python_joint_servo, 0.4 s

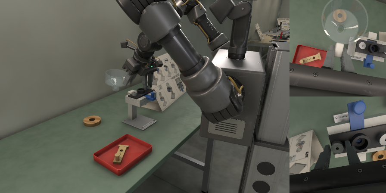R joints 142 5 -130 113 -40 36 -150, 445 -78 189, 0 0 -100, 23 97 0, 35. L joints 146 25 -108 136 -62 7 9, 448 131 277, 53 -13 -84, -24 -97 0, 15. Torso joints 614. Camera 40 915 570, 36 -85 -38, -92 -39 0
right.servo_j([2.483, 0.082, -2.262, 1.979, -0.693, 0.630, -2.626])
right.gripper.move(0.035)
left.servo_j([2.556, 0.432, -1.880, 2.376, -1.086, 0.126, 0.156])
left.gripper.move(0.015)
torso.move(0.614)

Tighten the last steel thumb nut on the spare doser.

right.servo_j([2.483, 0.081, -2.261, 1.979, -0.693, 0.631, -2.626])
right.gripper.move(0.016)
left.servo_j([2.556, 0.434, -1.880, 2.377, -1.086, 0.125, 0.156])
left.gripper.move(0.000)
